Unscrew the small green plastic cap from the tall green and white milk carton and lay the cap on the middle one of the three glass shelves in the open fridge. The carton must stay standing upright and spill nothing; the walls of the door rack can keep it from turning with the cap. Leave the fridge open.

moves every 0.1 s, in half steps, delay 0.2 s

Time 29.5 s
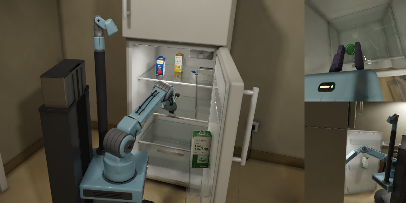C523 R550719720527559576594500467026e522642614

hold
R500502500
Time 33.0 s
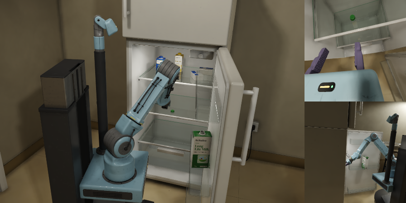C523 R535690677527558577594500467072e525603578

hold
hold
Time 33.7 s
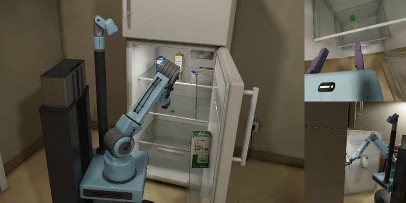C523 R535690677527557577594500467072e525603579

done
